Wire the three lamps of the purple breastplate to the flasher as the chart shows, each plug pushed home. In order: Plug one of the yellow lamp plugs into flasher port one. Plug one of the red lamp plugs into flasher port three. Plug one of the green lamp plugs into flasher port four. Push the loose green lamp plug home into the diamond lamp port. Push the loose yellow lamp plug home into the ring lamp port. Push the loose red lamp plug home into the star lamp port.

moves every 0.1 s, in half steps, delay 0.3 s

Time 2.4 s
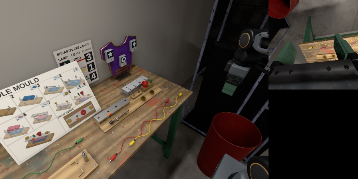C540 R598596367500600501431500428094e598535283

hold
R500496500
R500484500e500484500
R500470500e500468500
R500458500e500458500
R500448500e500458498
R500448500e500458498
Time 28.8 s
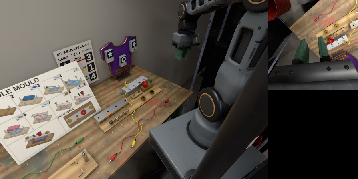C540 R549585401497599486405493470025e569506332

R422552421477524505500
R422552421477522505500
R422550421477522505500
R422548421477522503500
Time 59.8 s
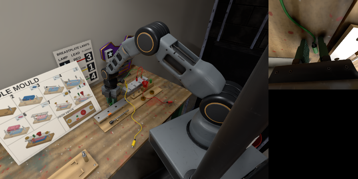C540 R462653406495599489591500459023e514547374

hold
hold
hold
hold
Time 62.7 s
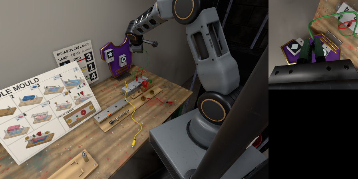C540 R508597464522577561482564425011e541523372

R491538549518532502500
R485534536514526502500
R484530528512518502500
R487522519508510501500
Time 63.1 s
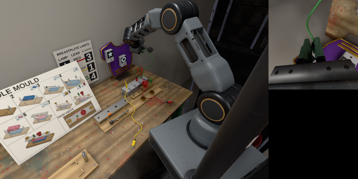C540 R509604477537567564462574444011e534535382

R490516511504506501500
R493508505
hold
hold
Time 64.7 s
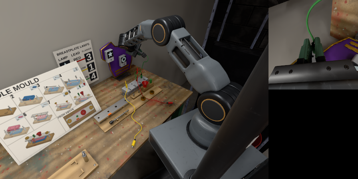C540 R505609482543564564456577453011e530545387

R497494508
R495496505
R495500505
R493500505
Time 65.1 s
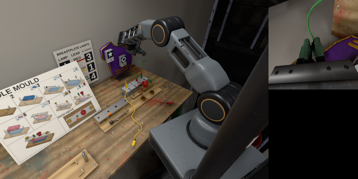C540 R505607484543564564456577453011e529546388

R491500507
R489500509
R487500510
R484500512
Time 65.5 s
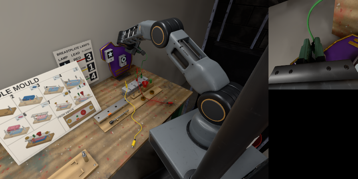C540 R504607485543564563456576453011e529548389

R482500514
R482500514
hold
R485500510
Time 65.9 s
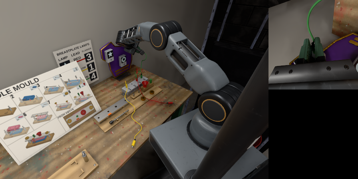C540 R503607486544564563456576453011e528551390

hold
hold
hold
R486502512
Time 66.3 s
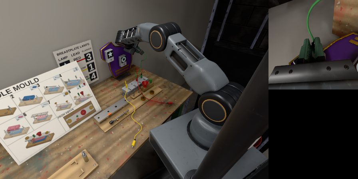C540 R503607486545564562456576453011e527551390

R486504514
R488504515
R488504515
hold
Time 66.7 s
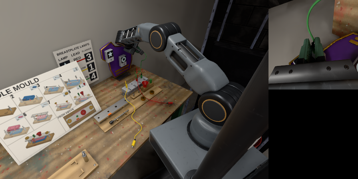C540 R503607486545564562456577453011e527552390

hold
R488506515
R490508517
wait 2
R497504506
R502500498
R503500494
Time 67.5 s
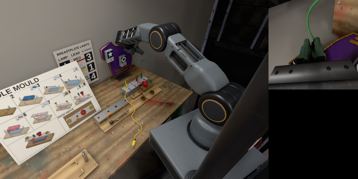C540 R503607487545564563456577453011e527552390

hold
hold
R503500496500500500513
hold
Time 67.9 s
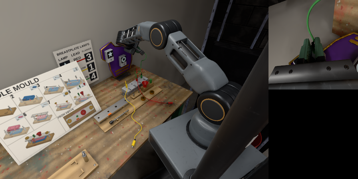C540 R503607487543564564456577453011e528549389

hold
hold
R500498498
hold
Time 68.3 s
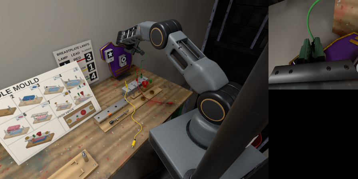C540 R503607486543564564456577453020e528549389

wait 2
R500494486
R500490468498502500500
R501490446494508501500
R501496432485514504500
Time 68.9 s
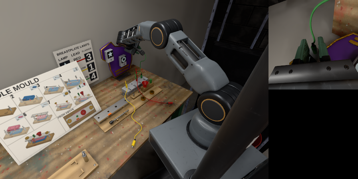C540 R503607486543564564456577453024e529547388

R501502417477522509500
R500506407470530510516
R499512399468534510500
R498516393466534512500
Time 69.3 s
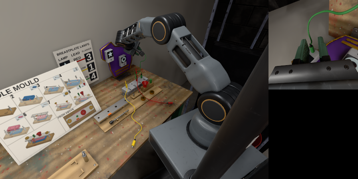C540 R503606471546571553449570451024e529539383

R497516389468534512500
R497518385468532510500
R496522382468532510500
R496522382468532510500
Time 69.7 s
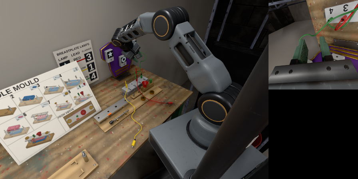C540 R503608451549583527434556450040e530534378

R496522382468530510500
R494524382468530510500
R492526382470530510500
R491526384470532510500
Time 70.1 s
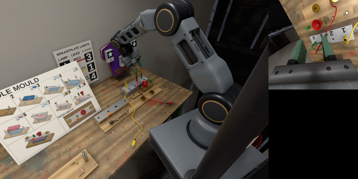C540 R502613426546589497419540456040e531529372

R491526384468532512500
R491528384468530512500
R491528386470532512500
R491528390468532510500
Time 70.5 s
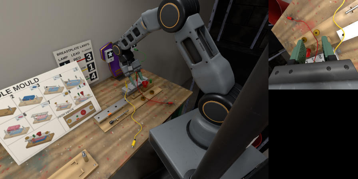C540 R501619398533588465407523470040e532525368

R490526394468532510500
R490528396468532512500
R489528400468534514500
R490528408466536512500
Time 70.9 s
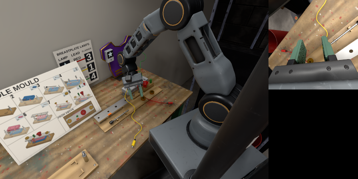C540 R499625377519580444402513485040e533523365

R490526422468534512500
R491524434470530510500
R493522447475526509500
R494522457481520508500
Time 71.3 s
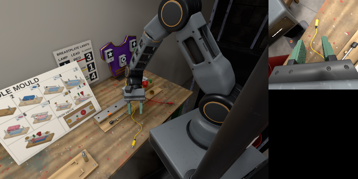C540 R497631356496565424400504508040e530525366

R496522469489512505500
R499522478496506503500
R499514490498502502500
R500506498
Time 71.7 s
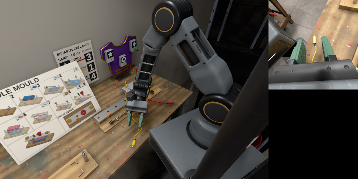C540 R495635345479551417403500524040e526530369

hold
R500500500
R500500500500500500488
R499506496500502500500
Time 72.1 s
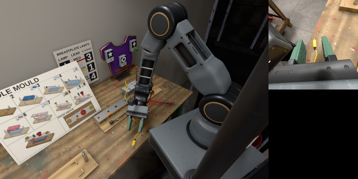C540 R495638343478550416403500525040e525532370

R499514492500504500500
R498524484500506500500
R497530479500508500500
R498534482500506500500
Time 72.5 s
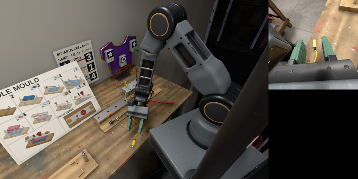C540 R495639342477550417404500527032e524533370

R500534486500504500500
R499530492
R499524496
R500516500
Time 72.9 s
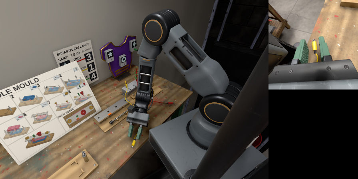C540 R495646339473550417405500531028e519538371

R500508500
hold
hold
hold
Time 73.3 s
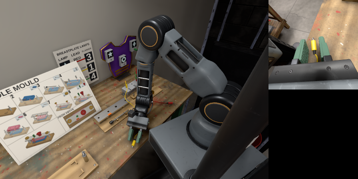C540 R494650338473550418405500531028e517542373

R500504500
R500506500500502500471
R500506500
hold
hold
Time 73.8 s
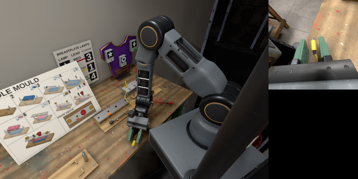C540 R494650338473550418405500531028e517542373

R504506499
hold
hold
hold
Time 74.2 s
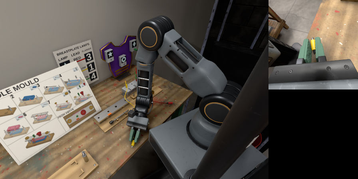C540 R494650338471549418405499532012e517542373

R500492500502502498500
R497476504502508498500
R492458511500518498500
R491446521498524500500
R490436533500532500500
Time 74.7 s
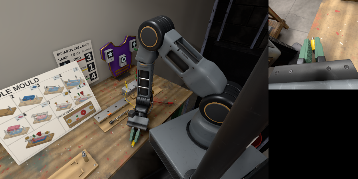C540 R494649339471550419406499533011e518539372

R488428545500538500500
R488426557500542500500
R489430567500542500500
R490436575500542500500
